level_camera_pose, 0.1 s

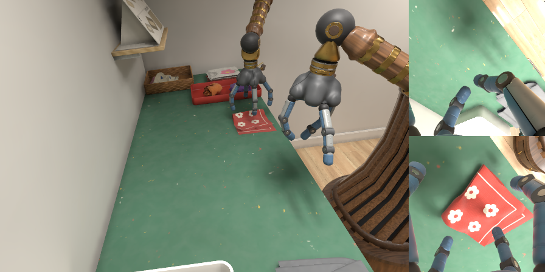R 163 566 1164, 0 100 0, 10 0 -100, 153, tips 0 -114 175, 86 0 183, 0 59 190, -85 0 183. L 232 425 649, -18 98 -2, 98 18 10, 16, tips 0 6 176, 139 0 161, 0 -30 179, -140 0 160. Base. Camera 644, -5 52 85, 99 10 0
R541642541500600500510500400153t500500500i500500500m500500500r500500500 L558606412482598498598518510016t500500500i500500500m500500500r500500500 B500500500

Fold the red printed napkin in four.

R541642541500600500510500400172t500492497i492500500m500513499r508500500 L558606412482598499598518510016i501500499r501500500
